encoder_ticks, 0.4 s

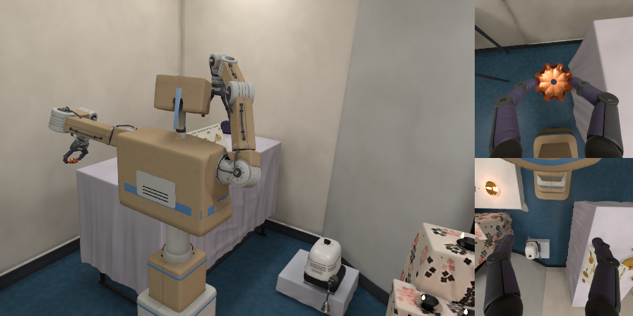R joints 160 -17 -131 49 17 105 157, 281 34 1422, 0 0 -100, 0 100 0, 126, tips 0 -74 146, 0 74 147. L joints 67 131 -77 111 -69 -22 -110, 56 768 1101, 2 59 -81, 100 -4 -1, 55, tips 0 36 146, 0 -36 147. Torso joints 600. Base. Camera -961 -843 1765, 81 49 -33, 54 -84 6
3868,1850,554,2608,2238,3244,3834,126,0,-74,146,0,74,147,2811,3543,1178,3315,1268,1801,793,55,0,36,146,0,-36,147,600,0,0,2048

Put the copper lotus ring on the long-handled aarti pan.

3867,1850,554,2608,2238,3244,3833,126,0,-74,146,0,74,147,2811,3542,1178,3316,1267,1801,794,40,0,31,145,0,-28,145,600,82,-4,2048
